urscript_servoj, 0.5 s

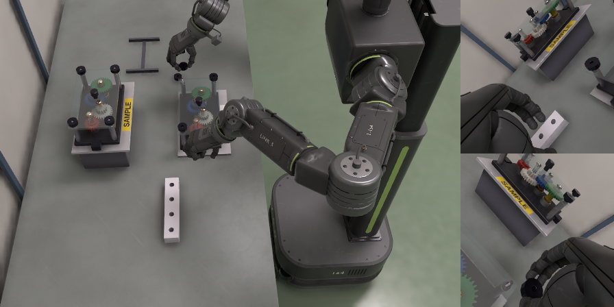R joints 105 41 -110 114 60 -62 74, 531 -103 130, -1 0 -100, 99 17 -1, 19, tips 13 22 104, 21 53 106, 5 55 105, -8 34 48, -18 34 43. L joints 121 68 -123 127 65 -56 57, 479 237 152, 0 0 -100, -98 18 0, 32, tips 13 -17 105, 20 -61 105, 5 -61 105, -9 -34 55, -18 -33 50. Torso joints 710. Base. Camera 457 1000 1173, -3 -60 -80, -100 5 0
servoj([1.8256, 0.7152, -1.9143, 1.9920, 1.0437, -1.0798, 1.2968]) # right
rq_move(194) # right
set_thumb([0.013, 0.022, 0.104]) # right
set_index([0.021, 0.053, 0.106]) # right
set_middle([0.005, 0.055, 0.105]) # right
set_ring([-0.008, 0.034, 0.048]) # right
set_little([-0.018, 0.034, 0.043]) # right
servoj([2.1105, 1.1883, -2.1488, 2.2218, 1.1423, -0.9828, 0.9976]) # left
rq_move(154) # left
set_thumb([0.013, -0.017, 0.105]) # left
set_index([0.020, -0.061, 0.105]) # left
set_middle([0.005, -0.061, 0.105]) # left
set_ring([-0.009, -0.034, 0.055]) # left
set_little([-0.018, -0.033, 0.050]) # left
set_torso([0.710])
set_base([0.000, 0.000, 0.0000])

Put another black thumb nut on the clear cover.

servoj([1.8177, 0.6625, -1.8958, 1.9580, 1.0490, -1.0869, 1.3033]) # right
rq_move(241) # right
set_thumb([0.014, 0.034, 0.101]) # right
set_index([0.019, 0.046, 0.103]) # right
set_middle([0.005, 0.050, 0.103]) # right
set_ring([-0.008, 0.035, 0.048]) # right
set_little([-0.018, 0.035, 0.043]) # right
servoj([2.1107, 1.1898, -2.1488, 2.2222, 1.1428, -0.9819, 0.9966]) # left
set_base([0.000, 0.000, -0.0001])
